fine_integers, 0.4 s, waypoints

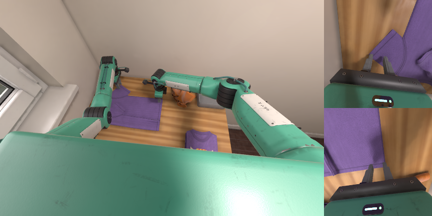R 609 74 38, 0 0 -100, 100 0 0, 28. L 698 386 36, 0 0 -100, -100 0 0, 31. Base. Head 6 60. Camera 123 8 765, 49 5 -87, 10 -99 0
60884,7427,3837,-22194,-22213,-17,2840,69848,38573,3594,22253,-22173,-47,3099,0,0,0,1032,10462

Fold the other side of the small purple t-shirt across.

61116,7055,1674,-22225,-22266,97,2841,69767,38375,1521,22198,-22116,-130,3099,13,4,1,1033,10457
